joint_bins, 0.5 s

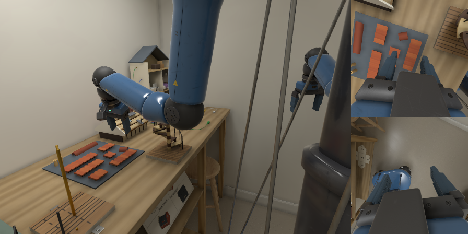R joints 16 4 110 0 -107 -16, 458 -325 979, 12 -4 -99, -1 -100 4, 94. L joints 49 2 107 17 -95 -70, 396 483 964, 37 -3 -93, -39 -91 -13, 56. Torso joints 802. Base. Camera -343 295 1235, 95 -5 -31, -6 -100 -4

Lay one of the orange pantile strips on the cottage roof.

130 126 129 128 136 126 255 191 140 81 143 117 45 152 128 128 128 128
